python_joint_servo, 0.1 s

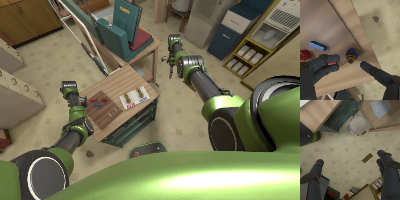R joints 10 57 21 1 -112 2, 689 -327 167, 10 -2 -100, 97 -21 10, 126, tips 0 -75 146, 12 74 147, -12 74 147. L joints 18 28 57 -32 -72 -109, 607 437 63, -2 -11 -99, 13 99 -11, 44, tips 0 31 130, 12 -30 131, -12 -30 131. Torso joints 795. Base. Camera 97 -14 919, 42 -10 -90, -23 -97 0
right.servo_j([0.177, 0.994, 0.374, 0.022, -1.963, 0.032])
right.gripper.move(0.126)
right.move_thumb(0.000, -0.075, 0.146)
right.move_index(0.012, 0.074, 0.147)
right.move_middle(-0.012, 0.074, 0.147)
left.servo_j([0.317, 0.488, 0.992, -0.558, -1.256, -1.903])
left.gripper.move(0.044)
left.move_thumb(0.000, 0.031, 0.130)
left.move_index(0.012, -0.030, 0.131)
left.move_middle(-0.012, -0.030, 0.131)
torso.move(0.795)
base.move(0.000, 0.000, 0.000)

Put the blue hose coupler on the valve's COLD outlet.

left.servo_j([0.316, 0.491, 0.975, -0.560, -1.245, -1.894])
left.move_index(0.012, -0.029, 0.130)
